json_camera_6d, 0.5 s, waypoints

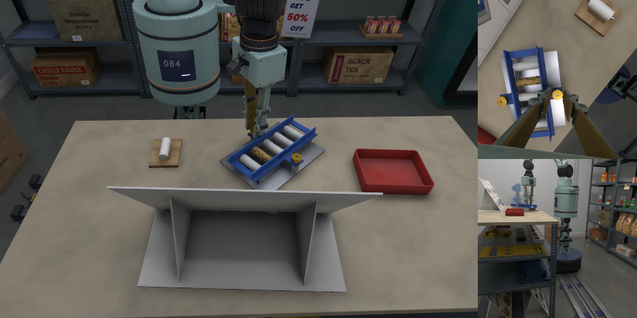R 46 -94 905, 0 71 70, -48 -61 62, 33. Base. Camera 1495, 1 -70 -71
{"arm": {"position": [0.046, -0.094, 0.905], "rotation": [-0.875, 0.339, -0.346, -0.484, -0.615, 0.623], "gripper": 0.033}, "base": [0.000, 0.000, 0.000]}

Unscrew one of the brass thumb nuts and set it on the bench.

{"arm": {"position": [0.046, -0.093, 0.905], "rotation": [-0.698, 0.498, -0.515, -0.716, -0.491, 0.496], "gripper": 0.021}, "base": [0.000, 0.000, 0.000]}
